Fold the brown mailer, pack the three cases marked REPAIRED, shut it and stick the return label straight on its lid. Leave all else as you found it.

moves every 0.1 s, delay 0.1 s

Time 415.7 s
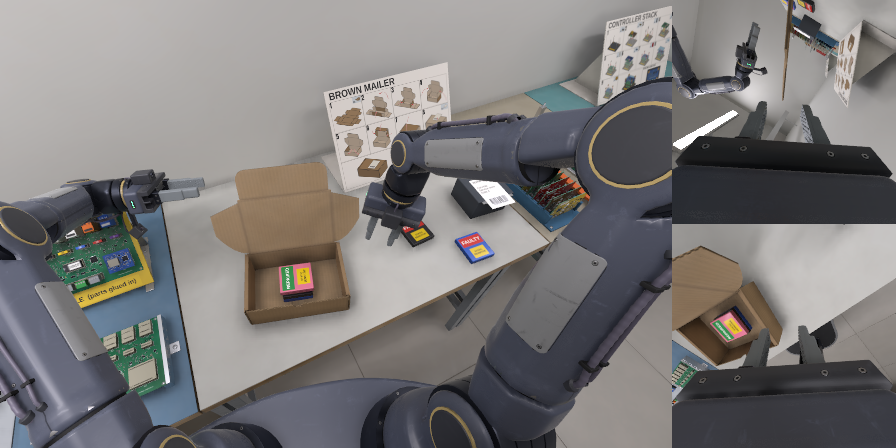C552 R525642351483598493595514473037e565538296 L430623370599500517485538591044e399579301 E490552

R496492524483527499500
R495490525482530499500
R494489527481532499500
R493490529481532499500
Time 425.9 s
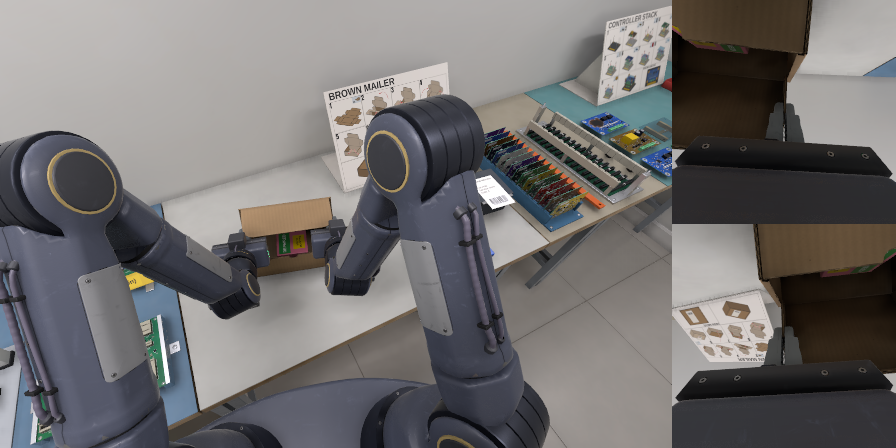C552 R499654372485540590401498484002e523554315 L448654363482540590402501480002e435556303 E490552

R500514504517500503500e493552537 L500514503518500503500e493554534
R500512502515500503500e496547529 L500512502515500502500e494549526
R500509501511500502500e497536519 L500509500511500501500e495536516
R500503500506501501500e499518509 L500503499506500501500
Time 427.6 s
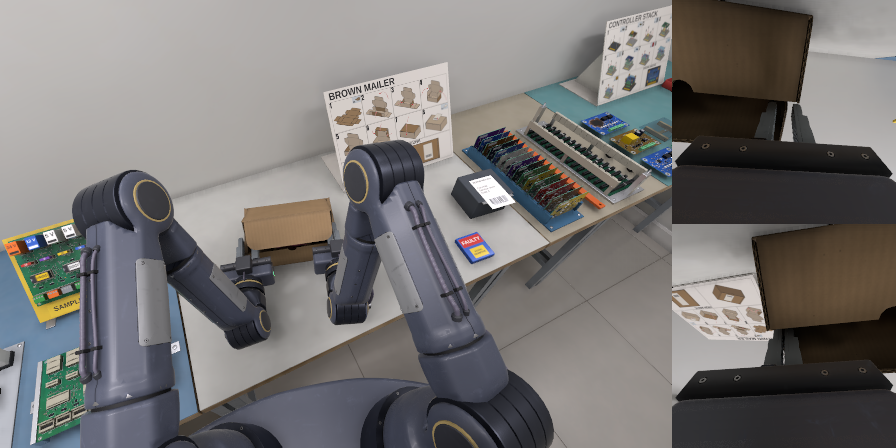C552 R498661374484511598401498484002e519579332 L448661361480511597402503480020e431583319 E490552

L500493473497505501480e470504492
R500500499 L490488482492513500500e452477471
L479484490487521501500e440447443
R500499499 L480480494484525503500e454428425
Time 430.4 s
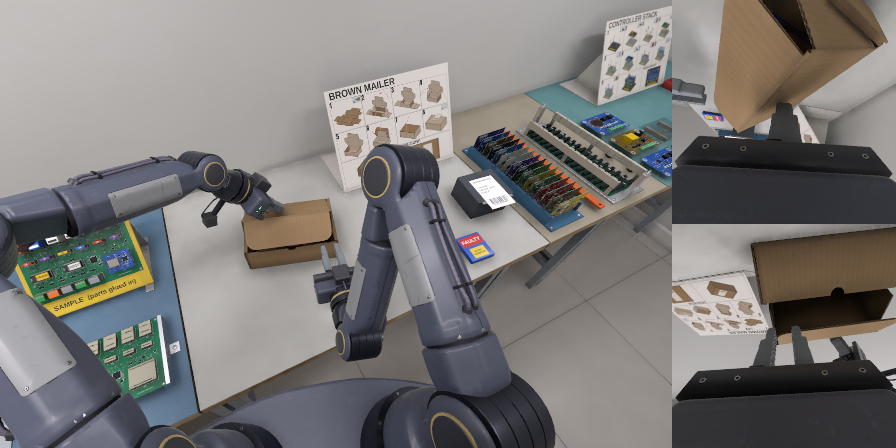C552 R496656354469512594405498469015e526583337 L469647376546582534441500581000e399572296 E490552

R460473491500469498500e540460487
R473484501500479498500e525471487
R486497512500491499500e517491496
R494505517e517505505
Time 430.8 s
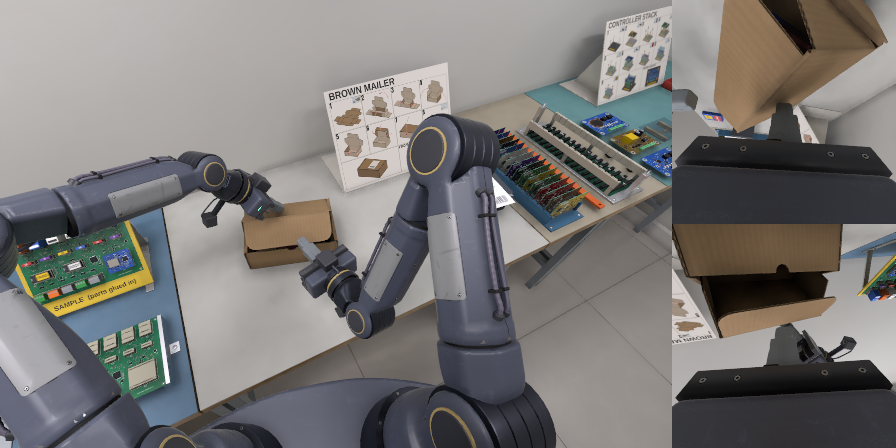C552 R482647353438514578422500438000e540569332 L469648376546582534441500581000e399573296 E490552

R497506518500499500500e514507505
R498503512
R500501504
hold
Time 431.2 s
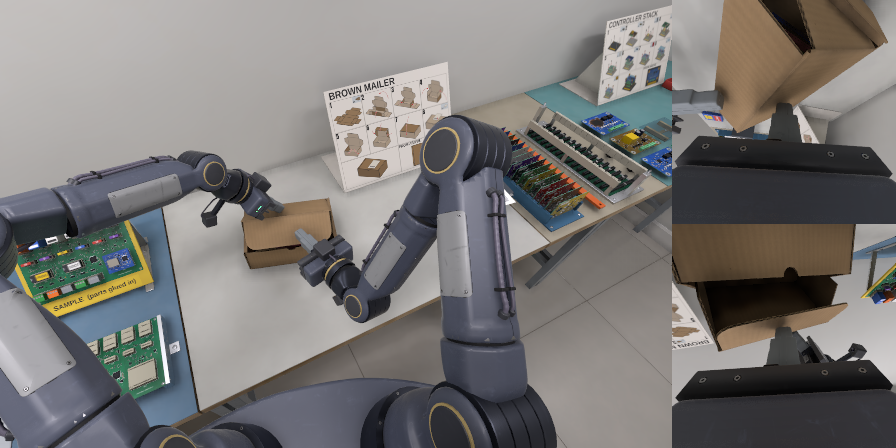C552 R480649359437514577422500437000e545571334 L468647376546582533441500581000e399572296 E490552

hold
R499505501500501500500 L500501499500501500500
R498510504500502500500 L500501498500502500500
R498512505 L500502498500502500500
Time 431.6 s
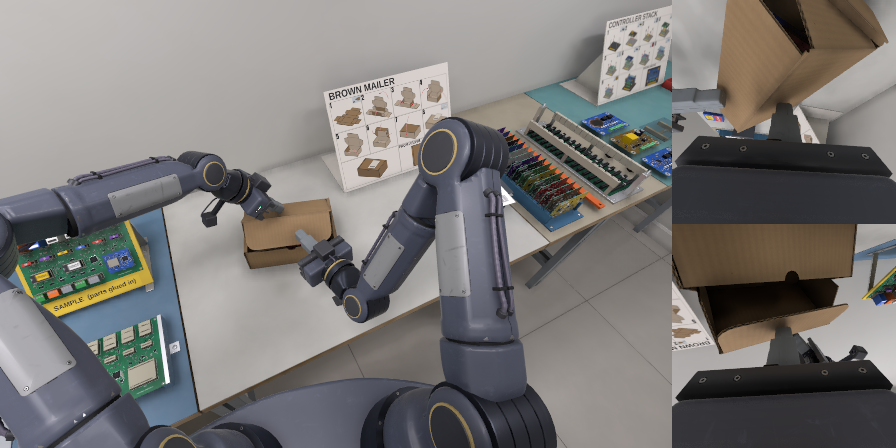C552 R480651360438514577422500438000e545572334 L468648376547582533442500582000e398573296 E490552

R498511504 L501502497
R499512505 L501503496
R499512506 L501503496
R499513505 L501505495
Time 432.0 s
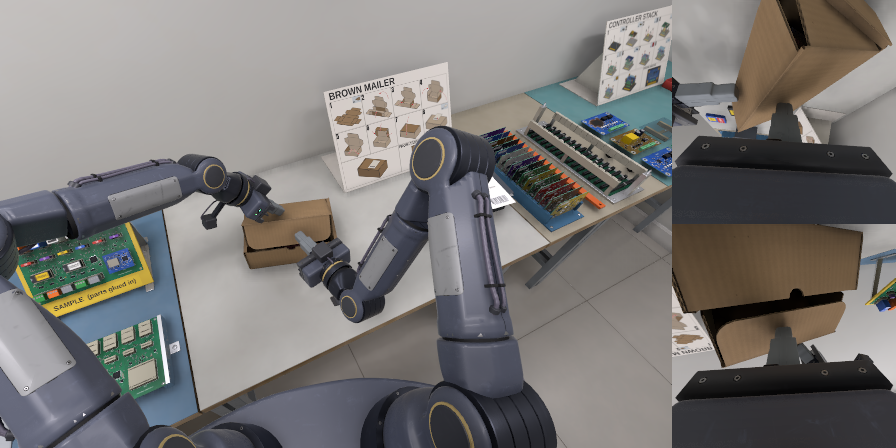C552 R479656362439514578421500438000e544577337 L469649375547582532443500582000e398573296 E490552

R500513504 L502506494
R501512501 L502506494
R501511499e494510504 L502507494
R501508498 L501506495e497505501
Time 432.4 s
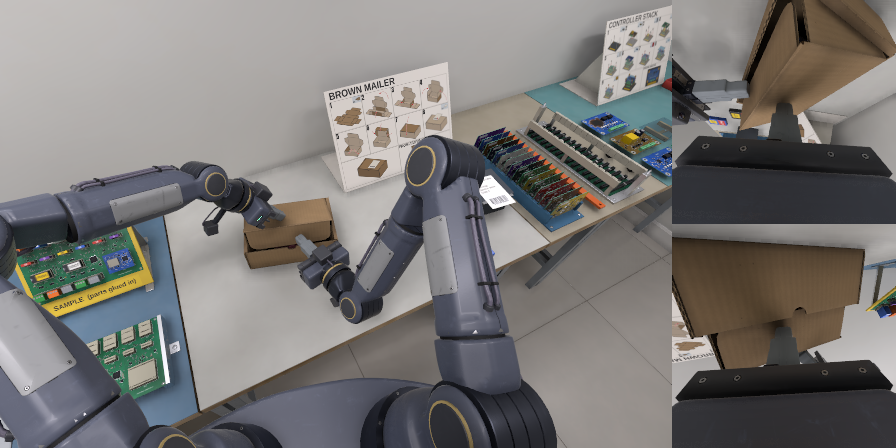C552 R479661363439514578421500438000e543583339 L469652373547582532443500582000e398573296 E490552

R500505498 L500504497
R500503498 L500502497
hold
hold
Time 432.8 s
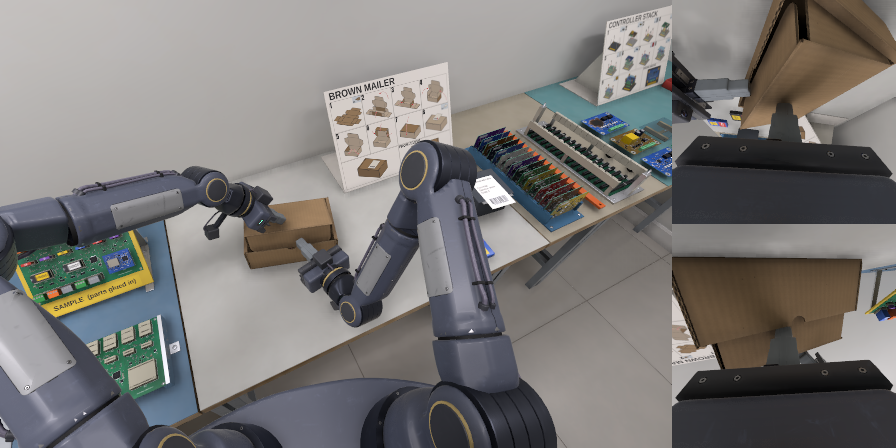C552 R479664363439514578421500438000e541586340 L469654372547582533443500582000e397575296 E490552

hold
R511491488500500499500
R524482478501500498500
R537480481502499495500e520475491
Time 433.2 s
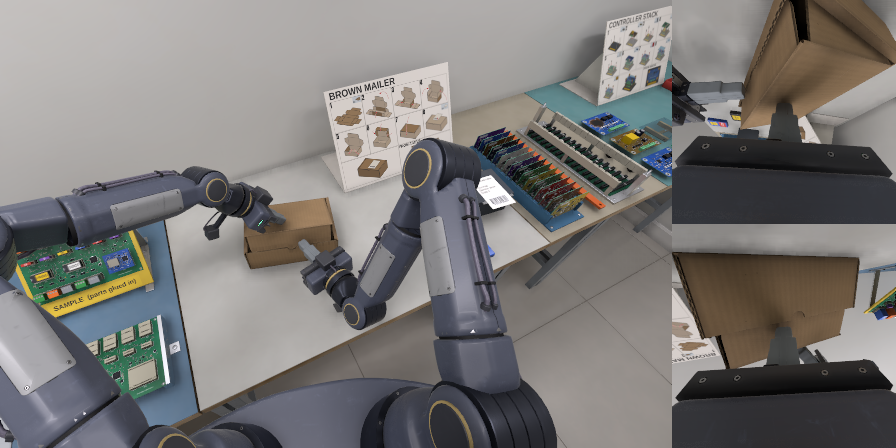C552 R483661359439514578421501438000e542584340 L469654372547582532443500582000e397574296 E490552

R545482491503498492500e526469486 L501501499
R553482497505497489500e534464481 L501505498500499500500
R558482499506497487500e537462475 L501510497
R561484501505497487500e538463470 L501514496500499500500
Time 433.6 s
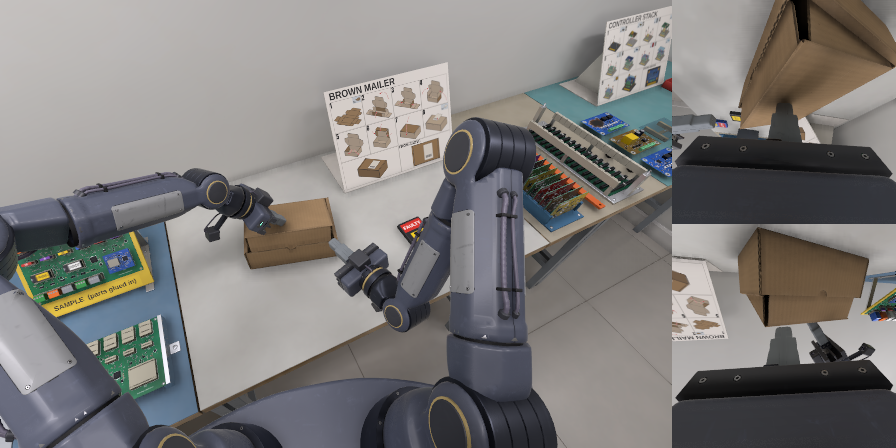C552 R503653356439518577425515436000e554572334 L469655372547582533443500582000e397575296 E490552

R564486504505496487500e537467466 L501516496
R568490509506496489500e536476469 L501516496
R564495511506496491500e533487476 L500514497
R539498507e531495482 L500508498
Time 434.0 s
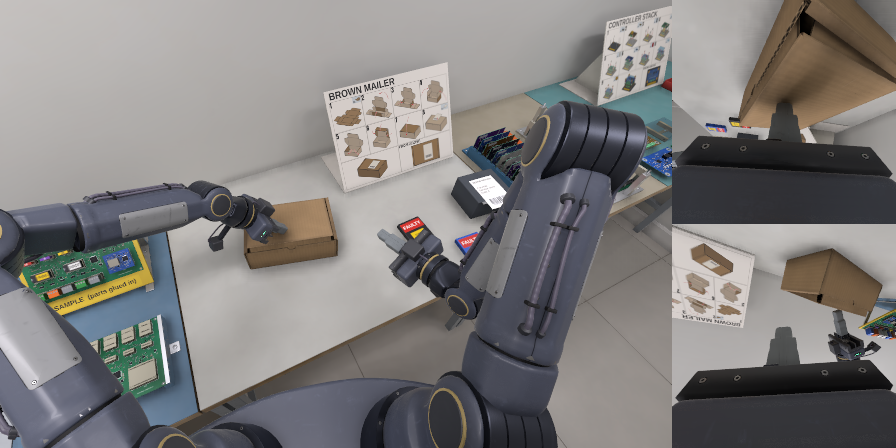C552 R531648359438523575432533434000e570558321 L469662370547582533442500581000e397576298 E490552

R513499501501499498500e530499484
Re529502485
Re528504485
Re528506485
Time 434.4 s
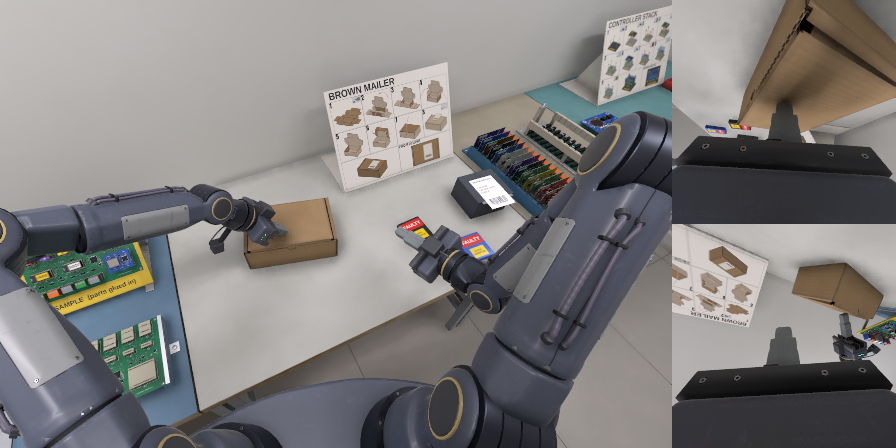C552 R538648361438523575434537434000e583557313 L469663370547582533442500582000e397577298 E490552

Re527507485
Re527509484
Re526510484
Re526512484
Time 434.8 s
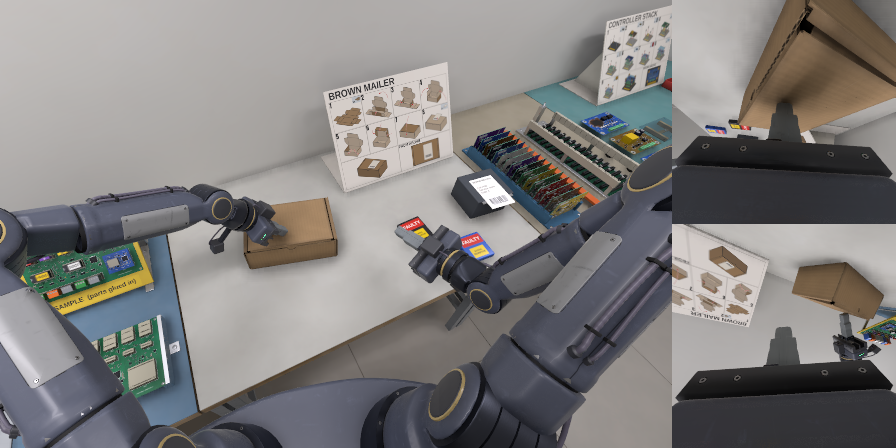C552 R538648361438523575434537434000e595560306 L469663370547582533442500582000e397577298 E490552

Re526513484
Re525515483
Re525517482
Re525519482
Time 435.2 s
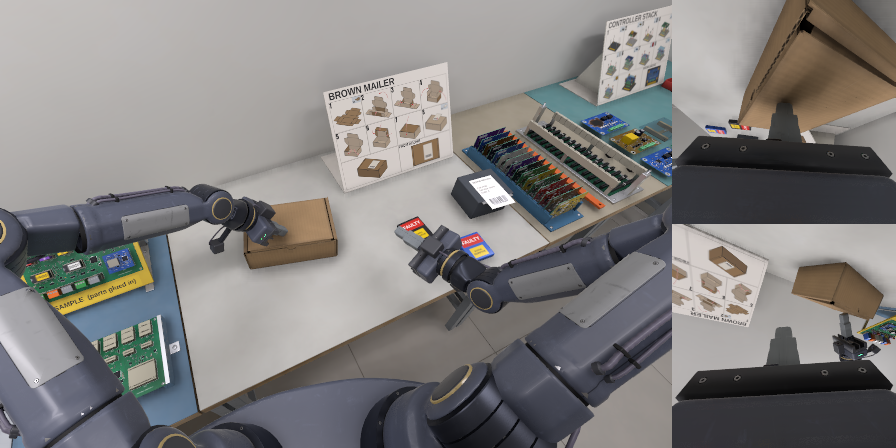C552 R537648361438523575434537434000e606565299 L469663370547582533442500581000e397577298 E490552

Re525522481
Re525525480
Re524527479
Re522530479
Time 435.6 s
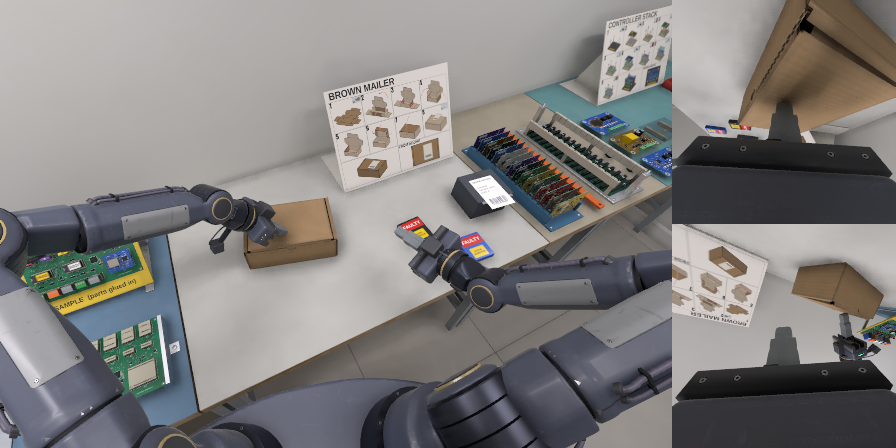C552 R537648361438523575434536434000e617575291 L469663370547582533442500581000e397577298 E490552

Re520531479
Re518533480
Re516535480
Re513533482
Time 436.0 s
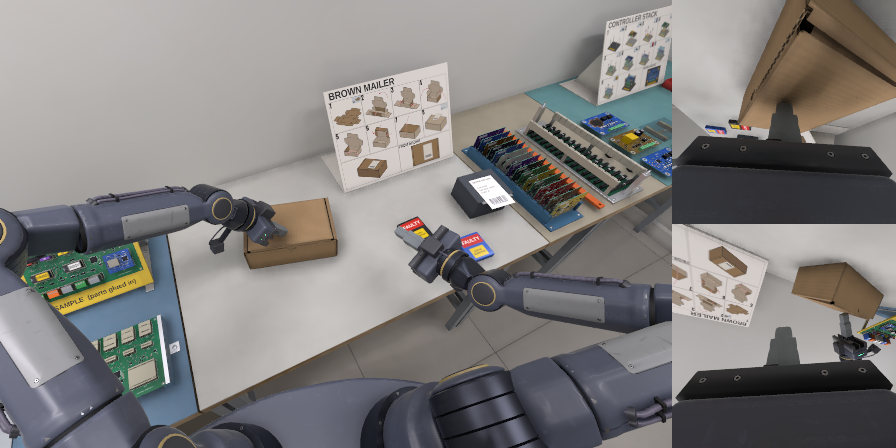C552 R537648361438523575434537434000e626588282 L469663370547582533442500581000e397578298 E490552

Re509531485
Re507527487 L500500499
Re505525489
Re504523490
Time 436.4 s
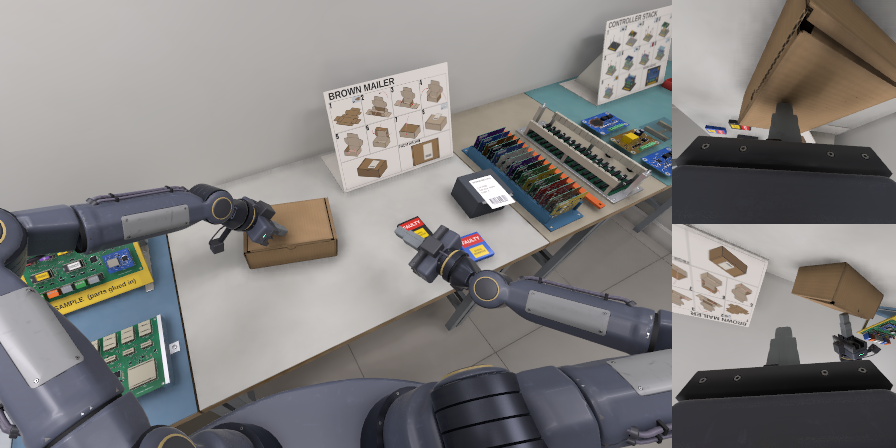C552 R537648361438523575434536434000e631601275 L469663370547582533442500581000e397577298 E490552

R504500501500500500535e503524488 L500501499
R528502509502498498500 L500504499
R554505517504496496500 L500507499
R568507521505496495500 L500506499
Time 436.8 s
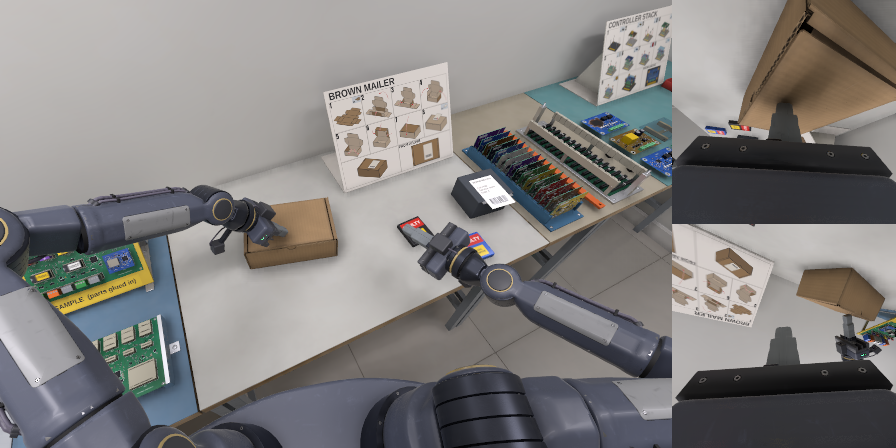C552 R546649364437523574437539433000e633614266 L469664370547582533442500581000e397578299 E490552

R570508522505496495500 L500503499
R568509522505495495500 L500494499
R564508520505495496500 L498485501
R563507520505496496500e494520518 L486477515500502501500
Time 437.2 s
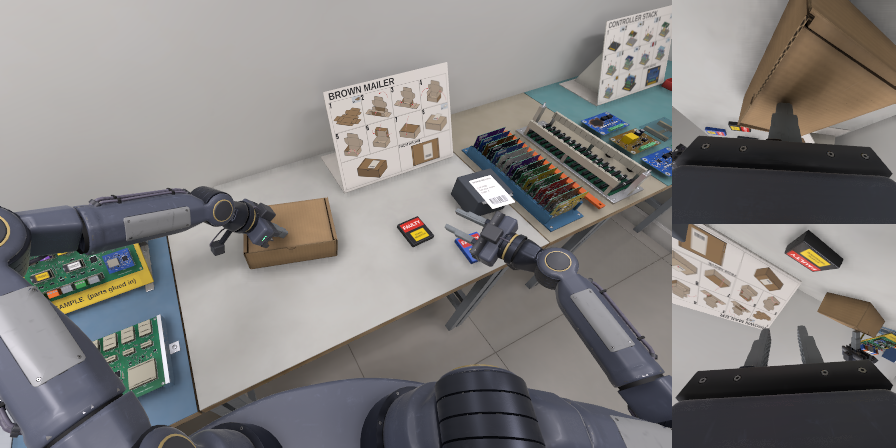C552 R576653374433522571444549433035e629638254 L469664370547582533442500582000e397578299 E490552

R561507520504496496500e496512525 L472475528499505503500
R558507520504496496500e498504531 L465475534498506503500
R556506519504496496500e499498535 L467476533498505502500
R553506517504497496500e499495539 L479485520499503501500
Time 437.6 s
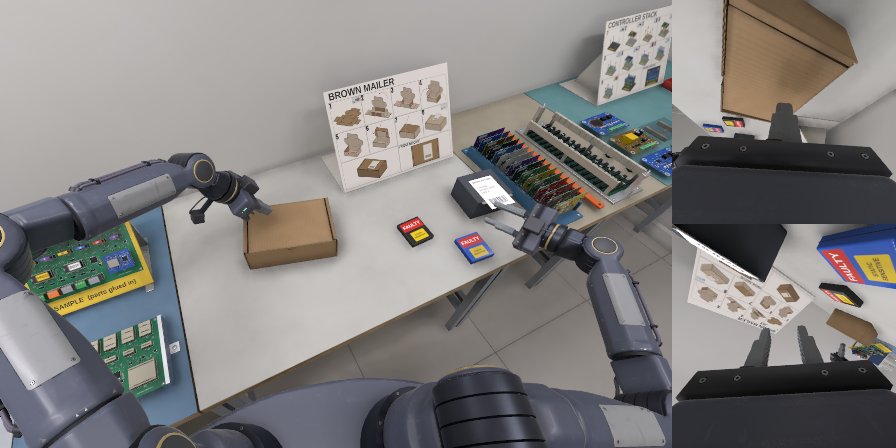C552 R602656383430520568451556433035e627644264 L457653382546584528448500585000e395581299 E490552

R550505517503497496500e496492543 L493494506
R544505514503498496500
R538504513503498497500
R522502507501499498500
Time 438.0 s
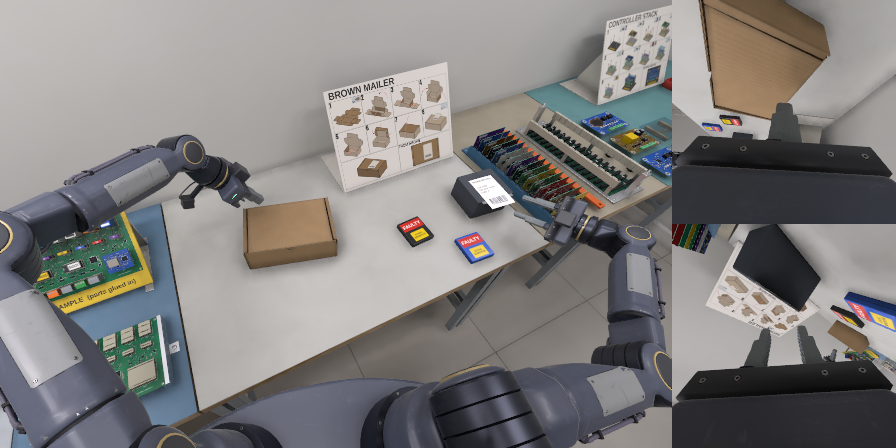C552 R623659390428520566457562434035e625641282 L454651386546585527449500586000e395583300 E490552

R507499503
hold
R499499499
hold
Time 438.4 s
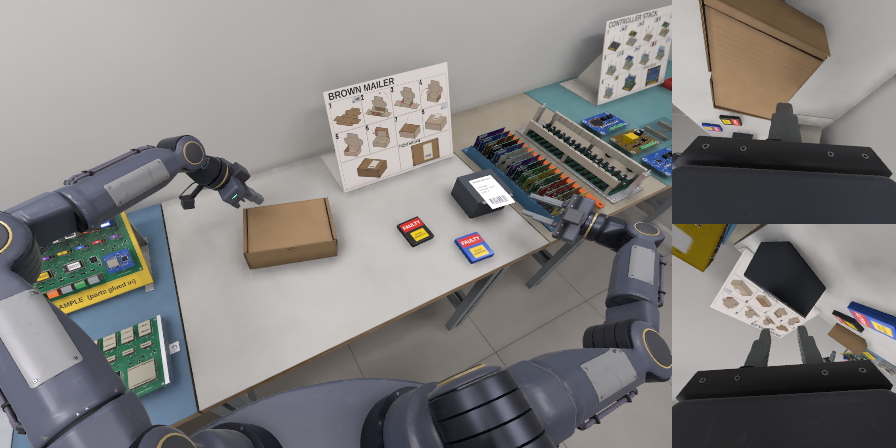C552 R627659391427521566458563434035e623638290 L454651386546585527449500586000e395583300 E490552

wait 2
L499500499
L498500500
hold
R498498499
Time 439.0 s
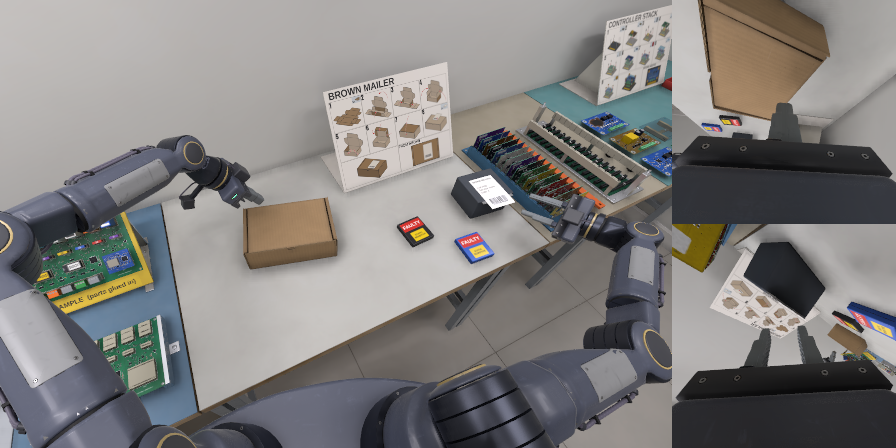C552 R627659391428521566458563434035e623638290 L454651386546585527449500586000e395583300 E490552

hold
hold
R497502501510498493500
R494506503521496485500
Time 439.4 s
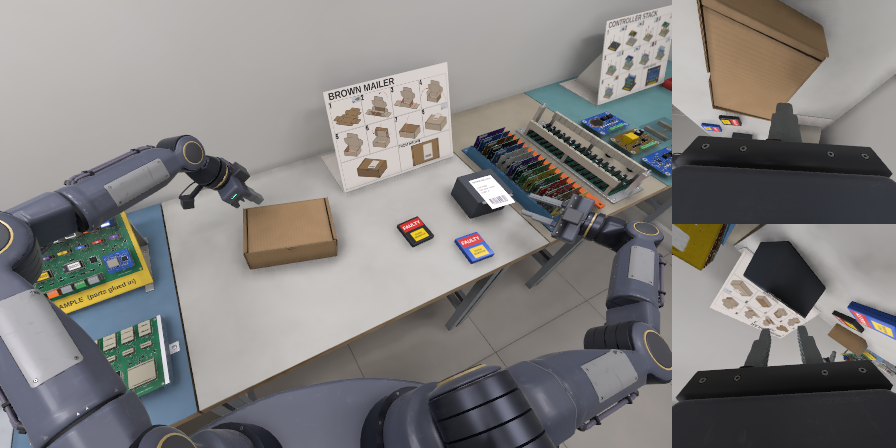C552 R627659391428521566458563434035e624638289 L454651386546585527449500586000e395583300 E490552

R492508505528495480500
R491508506531494478500
R489509508531494478500
R487510510530495479500
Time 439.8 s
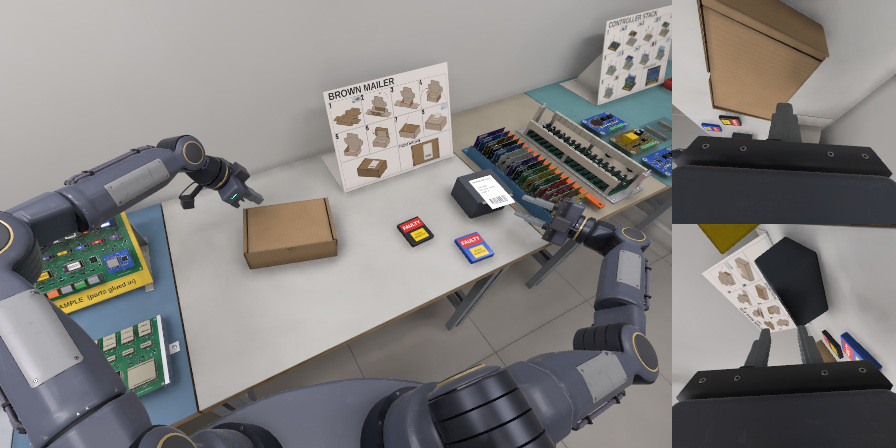C552 R624662394428515567483591462035e621643291 L454651386546585527449500586000e395583300 E490552

R485507511521496485500
R484505512512498492465
R487502510505500497500
R491500506e495506505
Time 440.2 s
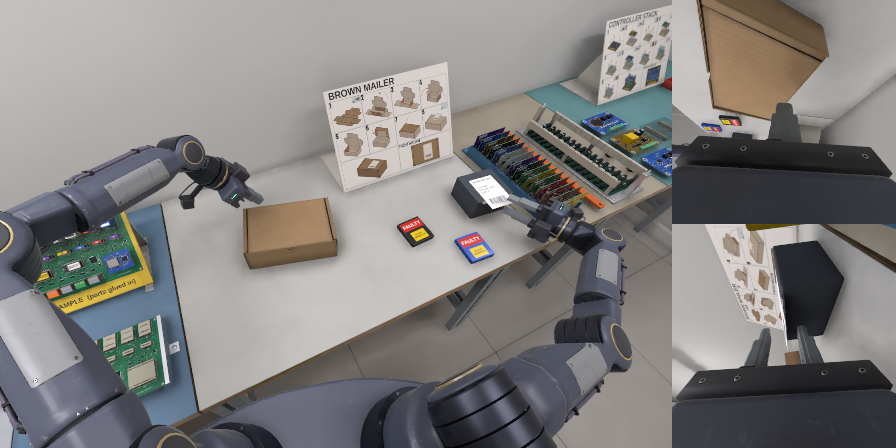C552 R618666399426509567506600493035e617647296 L454651386546585527449500586000e395583300 E490552

R495499503
hold
hold
hold
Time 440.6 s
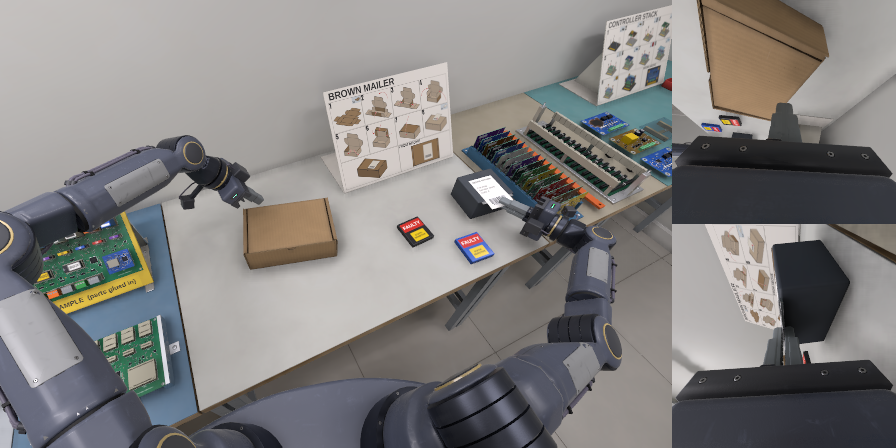C552 R616667401427509567506600494003e615649297 L454651386546585527449500586000e395583300 E490552

hold
R500493499
R500488498
R503480496501500500500
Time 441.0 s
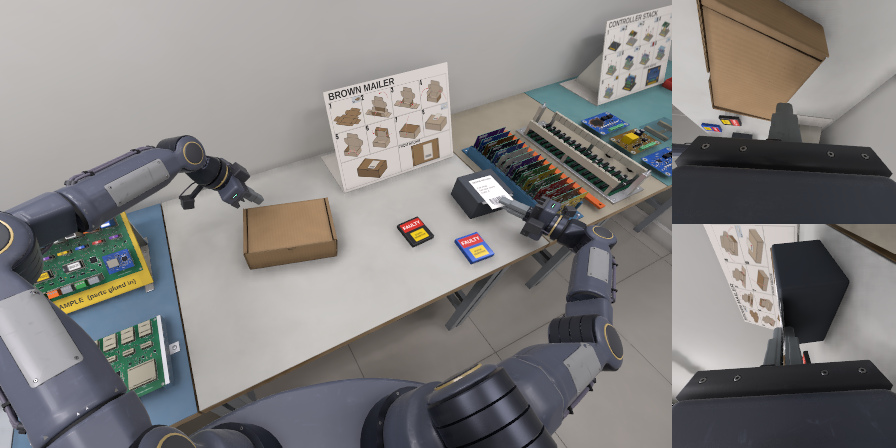C552 R616667401427510567506600493003e616649297 L454651386546585527449500586000e395583300 E490552

R506472491
R510464486502500499500
R507460483502499498500
R489462482503500499500 L499499498
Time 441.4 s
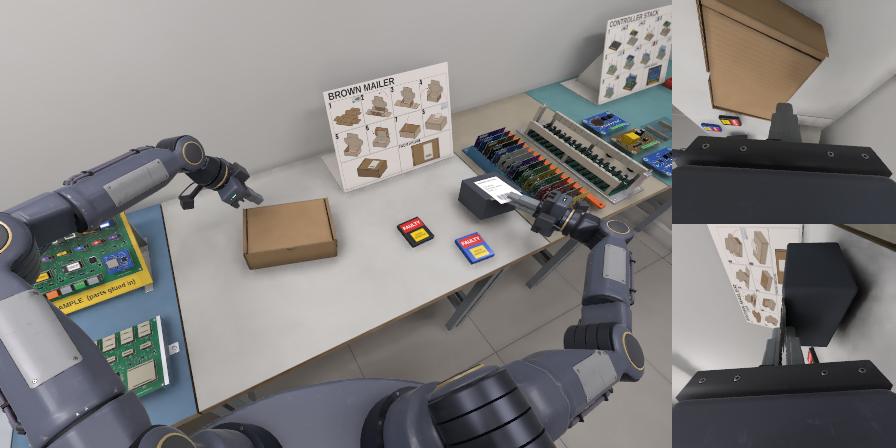C552 R618659397427514567508599489005e619646292 L454651385546585527449500586000e395583299 E490552

R467472483e507511464
R447487483502500500500e501520464
R437496486501501500500e498520467
R432498486500502500500e498515471
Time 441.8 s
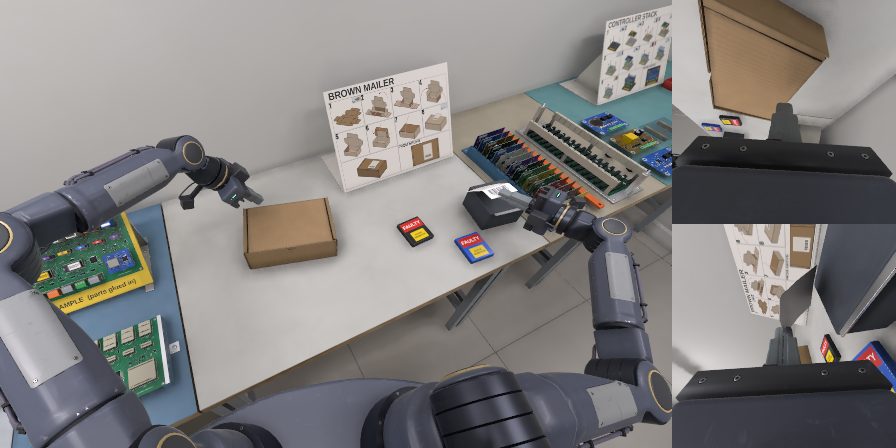C552 R603649391428514568510599491000e624648278 L454651386546585527449500586000e395583300 E490552

R429499485500502500500e498511477
R429498485500502500500e499505484
R428498485500502500500e502497491
R428498484500502499500e507486500
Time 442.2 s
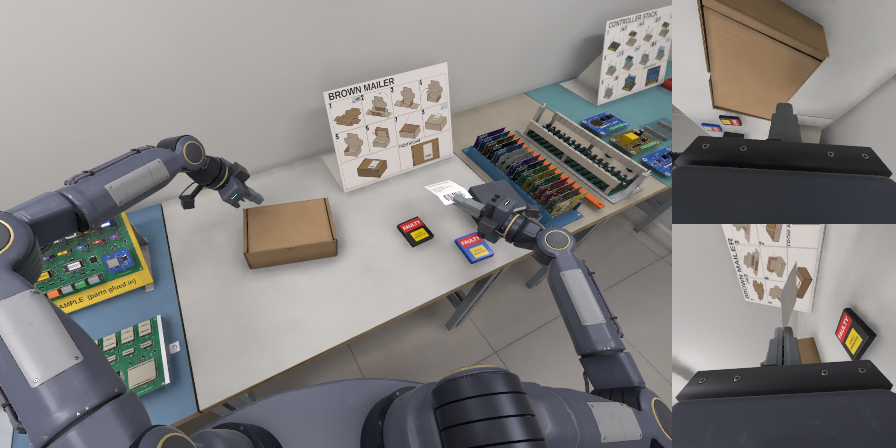C552 R572649386431514571509599490000e623652267 L454651386546585527449500586000e395583300 E490552

R428498485
R433498487499501500500
R439498487
R438497486500501500500e501407564
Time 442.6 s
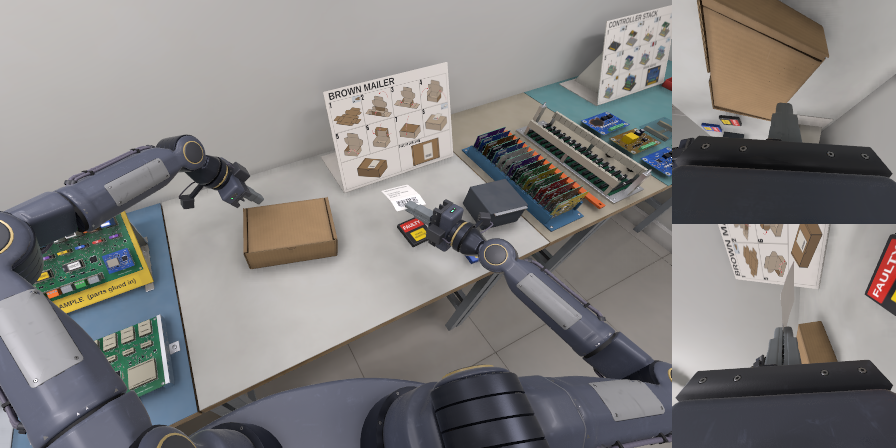C552 R542648379433515572510599488000e628639272 L454651386546585527449500586000e395583300 E490552

R437497487500502500500e481417577 Le500500500
R438499488500504499500e466446576
R439499488e457471570
R439498487500502499500e452487564
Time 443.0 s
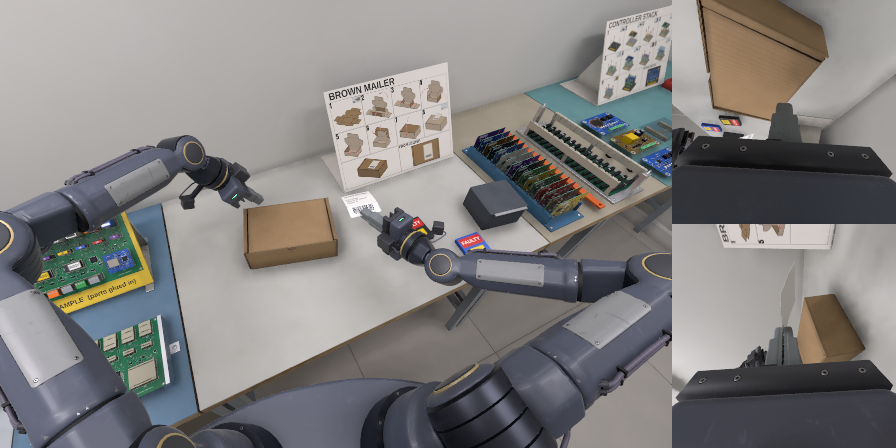C552 R515648374435516574510599488000e622606302 L454651386546585527449500586000e396583300 E490552

R440498488500502499500e450501557
R443499489499502499500
R447500490499502499500
R456505498
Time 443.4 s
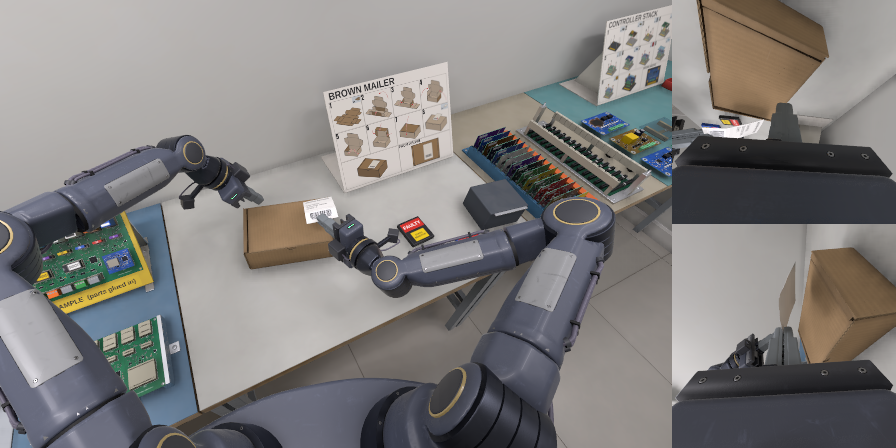C552 R489648369437517576511599487000e600604327 L454651386546585527449500586000e396583300 E490552

R469514509500501500500
R482515512
R493507506
hold
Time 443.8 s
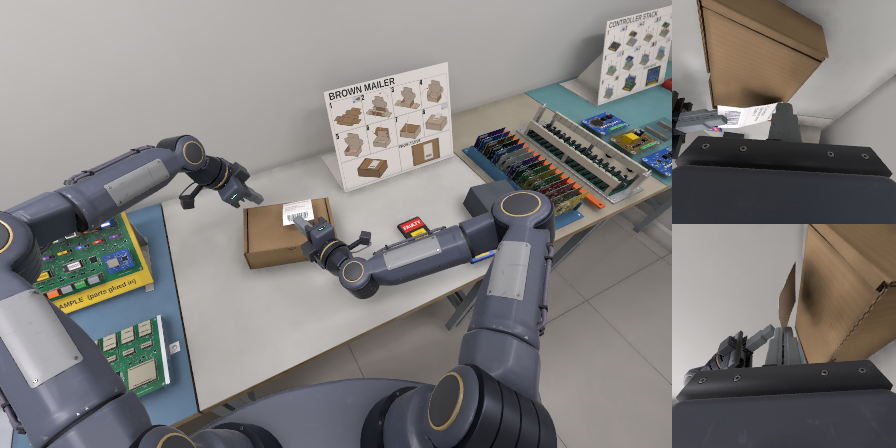C552 R478653372438517577511598486000e585611337 L454651386546585527449500586000e396583300 E490552

hold
hold
hold
hold
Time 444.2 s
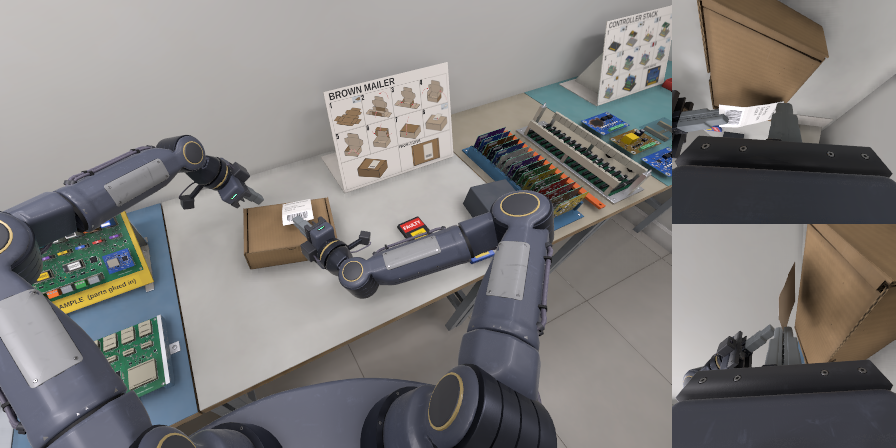C552 R478653372438517577511598486000e585611337 L454651386546585527449500586000e396583300 E490552

R501499500
hold
R501499500
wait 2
R500507499 L510504498
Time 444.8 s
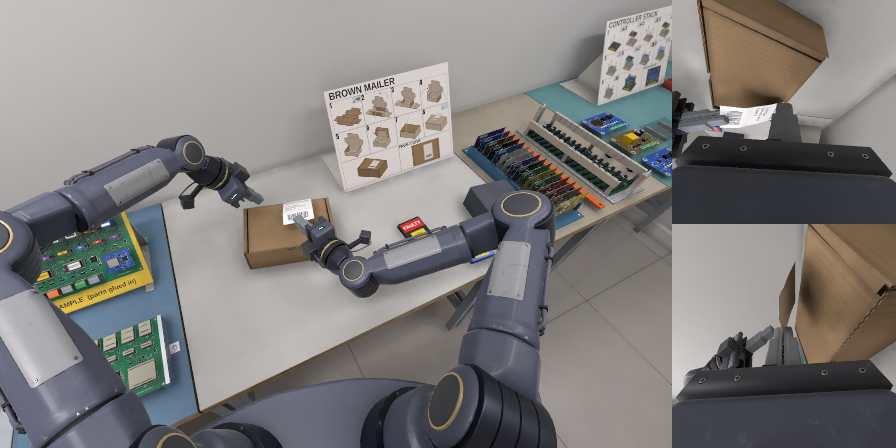C552 R478653372438517577511598486000e585611337 L454651386546585527449500586000e396583300 E490552

R499515499 L520508498
R500516497 L525510498
R501514495 L524510498e510504510
R501513495 L524510498e510506511
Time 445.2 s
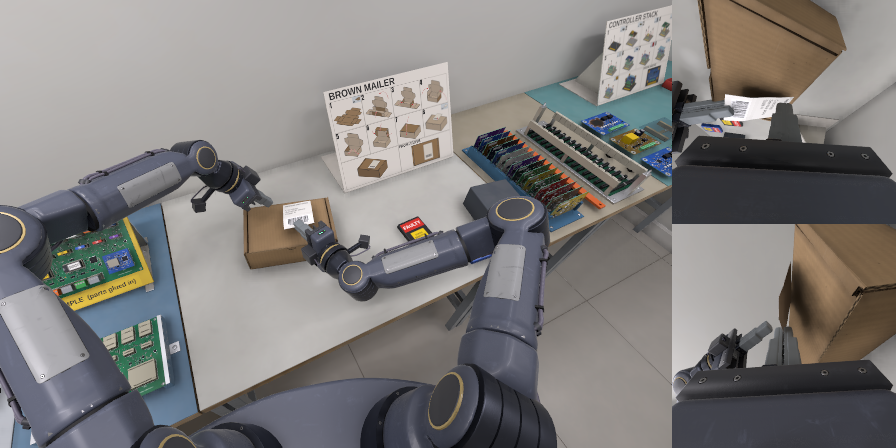C552 R478658372438517577511598486000e584616337 L461654385546585527449500586000e399583302 E490552

R500511497 L524510498e511505511
R500507498 L523510498
L522510498
L513512498
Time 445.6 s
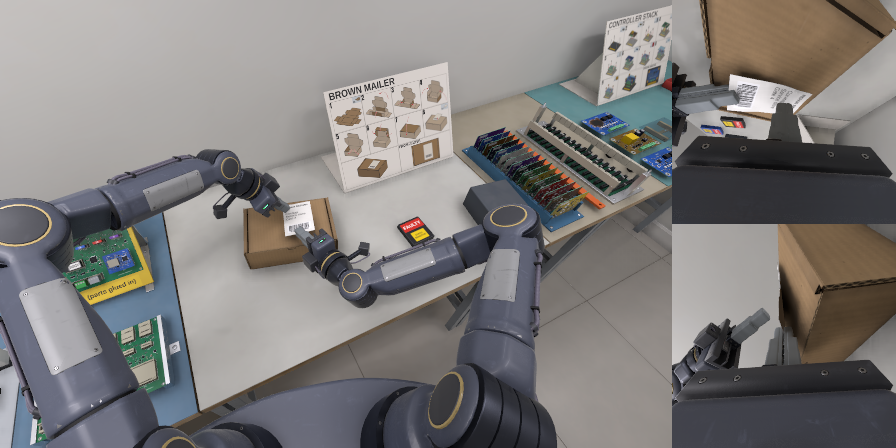C552 R478663371438517577511598487000e584620337 L471659385546585527449500586000e403585307 E490552

L504513499
L500512499
R500499499500500500510 L500508499
R500497499500500500508 L499504499
